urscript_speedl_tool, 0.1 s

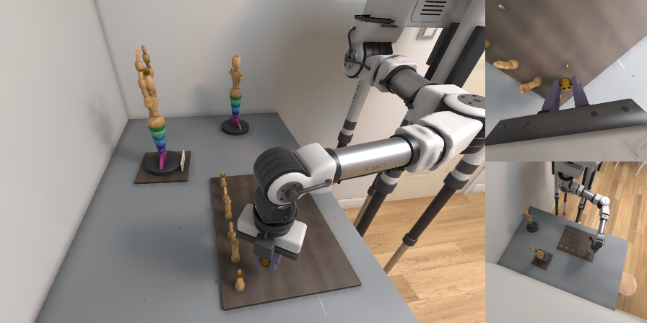R 61 437 251, 0 100 0, 91 0 -41, 23. Base. Camera 495, 2 60 80, 100 -3 0

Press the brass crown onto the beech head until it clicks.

speedl(in_tool([0.158, -0.120, -0.104, -0.02, 0.03, 0.37]), a=5)
rq_move(220)
set_base([0.000, 0.000, 0.00])
